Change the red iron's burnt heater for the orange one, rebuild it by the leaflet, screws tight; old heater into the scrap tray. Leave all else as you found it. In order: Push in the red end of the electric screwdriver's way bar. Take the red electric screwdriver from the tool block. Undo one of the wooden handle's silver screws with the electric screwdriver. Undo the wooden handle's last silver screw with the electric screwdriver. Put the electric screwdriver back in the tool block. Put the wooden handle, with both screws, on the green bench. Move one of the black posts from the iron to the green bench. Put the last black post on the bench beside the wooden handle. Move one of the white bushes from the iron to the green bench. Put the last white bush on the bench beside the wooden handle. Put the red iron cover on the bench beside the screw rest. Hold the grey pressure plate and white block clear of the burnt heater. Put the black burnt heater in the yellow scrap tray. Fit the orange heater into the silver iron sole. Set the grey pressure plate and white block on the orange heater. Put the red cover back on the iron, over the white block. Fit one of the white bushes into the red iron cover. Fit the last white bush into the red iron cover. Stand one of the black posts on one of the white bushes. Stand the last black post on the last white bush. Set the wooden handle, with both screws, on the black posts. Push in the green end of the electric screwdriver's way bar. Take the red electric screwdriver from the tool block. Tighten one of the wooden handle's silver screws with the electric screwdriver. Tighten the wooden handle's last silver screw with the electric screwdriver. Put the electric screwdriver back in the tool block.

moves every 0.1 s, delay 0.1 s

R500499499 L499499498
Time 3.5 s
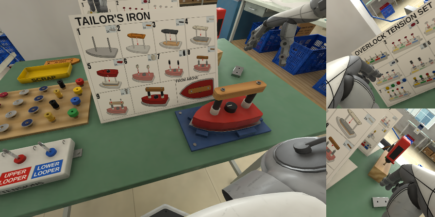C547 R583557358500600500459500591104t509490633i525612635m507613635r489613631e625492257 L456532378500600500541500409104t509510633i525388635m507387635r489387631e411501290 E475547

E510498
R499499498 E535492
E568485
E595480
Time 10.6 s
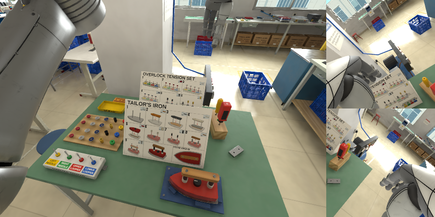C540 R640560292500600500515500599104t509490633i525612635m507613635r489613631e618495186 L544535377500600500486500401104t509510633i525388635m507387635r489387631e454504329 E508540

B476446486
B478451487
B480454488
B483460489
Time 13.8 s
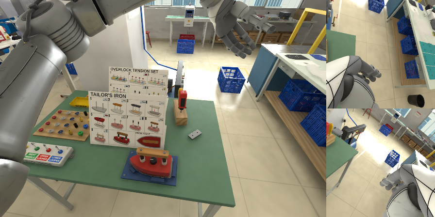C540 R640560292500600500515500599104t509490633i525612635m507613635r489613631e621495184 L563525346577532445478432430104t509510633i525388635m506387635r489387631e441522335 E508540

L479449493439486473500e469537505
L469449506433487475500e468539503
L460454519428489477500e466540500
L453465531425492480500e465541497
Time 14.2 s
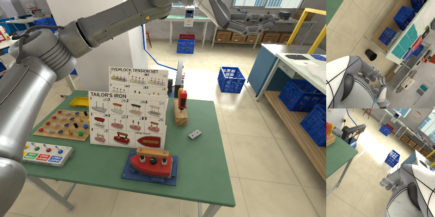C540 R640560292500600500515500599104t509490633i525612635m507613635r489613631e621495184 L554501347585456471455411503104t509510633i525388635m506387635r489387631e427535337 E508540

L448479541421494482500e464542494
L446494549418495484500e465540491
L451509554423493485500e469535489
L461519553434487487500
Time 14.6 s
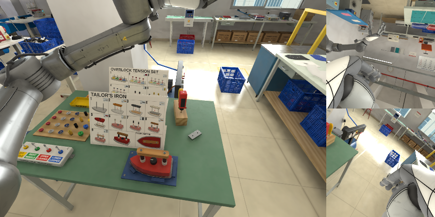C540 R641560292500600500515500599104t509490633i525612635m507613635r489613631e622496184 L533494369572447546436476572104t509510633i525388635m506387635r489387631e411550334 E508540

L468527549444483491500
L468535542449481493500
L466543535451480493500
L464549527453480493500
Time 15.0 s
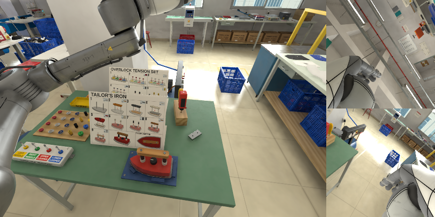C540 R641560292500600500515500599104t509490633i525612635m507613635r489613631e622496184 L518509391550498586421539547104t509510633i525388635m506387635r489387631e401557330 E508540

L462554519456480494500
L459563511455478494500
L456576504453476494500
L453586497453475493500e480511486
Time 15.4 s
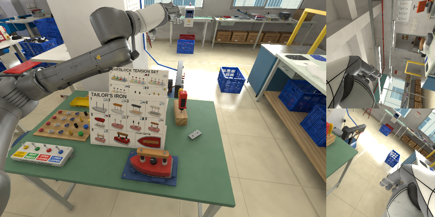C540 R641560292500600500515500599104t509490633i525612635m507613635r489613631e622496184 L499542399524560577422559478104t509510633i525388635m506387635r489387631e392562325 E508540

L451587491455473493500e479507485
L452579484460472495500e480505485
L454570479465472497500e484504487
L457559477471474498500e485503487
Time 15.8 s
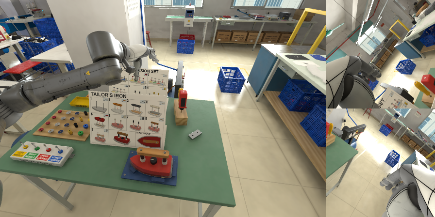C540 R641560292500600500515500599104t509490633i525612635m507613635r489613631e622495184 L481574393510591541444539427104t509510633i525388635m506387635r489387631e385565320 E508540

L462550476476476500500e486502488
L467541477480479501500e490502491
L472532480484482502500e492501493
L478524483488486502500
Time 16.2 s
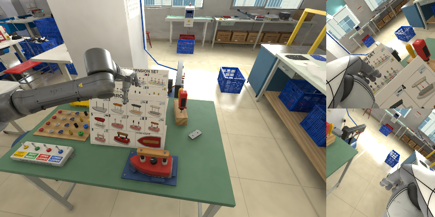C540 R641560292500600500515500599104t509490633i525612635m507613635r489613631e622495184 L465595383503599511473511404104t509510633i525388635m506387635r489387631e379566314 E508540

L483516487492490502500
L490509491495494501500
L495503496498497501500
L499500498499499501500
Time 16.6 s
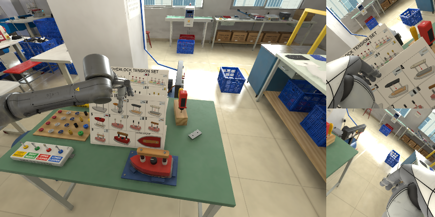C540 R641560292500600500515500599104t509490633i525612635m507613635r489613631e622495184 L459602378500600500486500401104t509510633i525388635m506387635r489387631e376567312 E508540

hold
hold
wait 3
L498499498
hold
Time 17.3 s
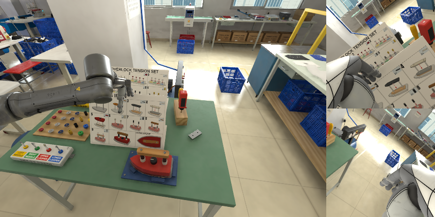C540 R641560292500600500515500599104t509490633i525612635m507613635r489613631e622495184 L459602378500600500486500401104t509510633i525388635m506387635r489387631e377566312 E508540

hold
hold
R499499499
R496499504502498501500
R490498514505496502500e509504507
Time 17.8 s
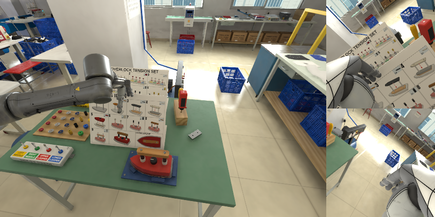C540 R640560293499600501514499599104t509490633i525612635m507613635r489613631e623496184 L459601377500600500486500401104t509510633i525388635m506387635r489387631e377566312 E508540

R483496526509493503500e513506512
R476494537513490505500e519511516
R469491546517488507500e525517521
R464487552521489508500e529522525
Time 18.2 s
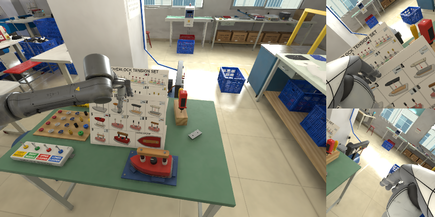C540 R632558307493599514503486599104t509490633i525612635m507613635r489613631e628498188 L459601377500600500486500401104t509510633i525388635m506387635r489387631e377566312 E508540

R462482556524491509500e531527529
R462479557525493511500e533532535
R465480556524497512500e533538540
R470483555522502513500e532543545
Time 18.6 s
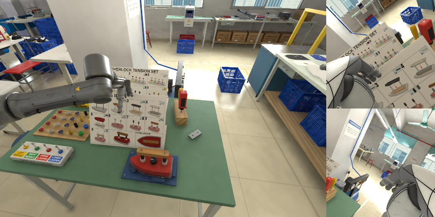C540 R615549335475585547496450587104t509490633i525612635m507613635r489613631e643512205 L459601377500600500486500401104t509510633i525388635m506387635r489387631e376566312 E508540

R476490552518506513500
R480501549511509512500
R480515543503511510500e519555554
R477530536495511508500e512557557
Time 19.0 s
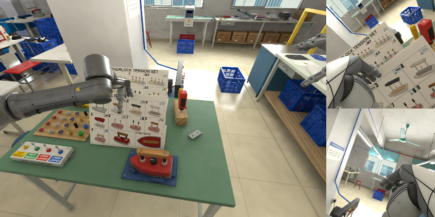C540 R605549357467571562515438577104t509490633i525612635m507613635r489613631e653532225 L459602377500600500486500401104t509510633i525388635m506387635r489387631e376567311 E508540

R477546527488511505500e505557556
R472555519483508500500e499553555
R469561510478504496500e493549554
R470560502476502492500e488539552
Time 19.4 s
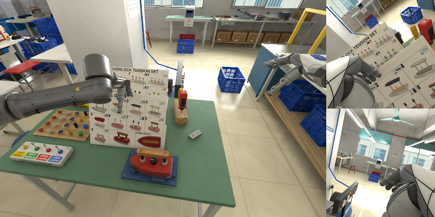C540 R597569366470581551526456586104t509490633i525612635m506613635r489613631e654549241 L459601377500600500486500401104t509510633i525388635m506387635r489387631e376566311 E508540

R473554497476500489500e485531547
R477546494478498487500e484524542
R481537491481497486500e484515537
R485528491484497487500e485510532
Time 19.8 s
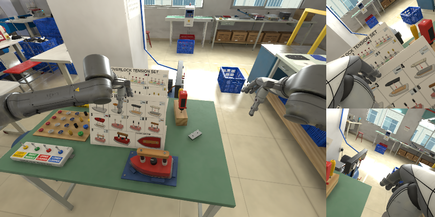C540 R586595363487598517519486597104t509490633i525612635m506613635r489613631e648564263 L459602377500600500486500401104t509510633i525388635m506387635r489387631e376566311 E508540

R489519492487497489500e486508527
R492513493490497491500e488504522
R495508494493498494500e492503514
R498503496497499497500
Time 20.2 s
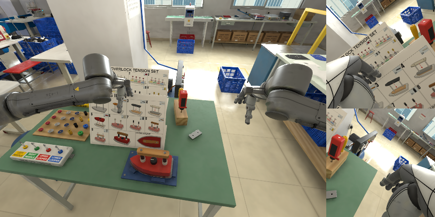C540 R583601359499600501514499599104t509490633i525612635m506613635r489613631e644566272 L459601377500600500486500401104t509510633i525388635m506387635r489387631e376566311 E508540

hold
hold
hold
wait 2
R499498499
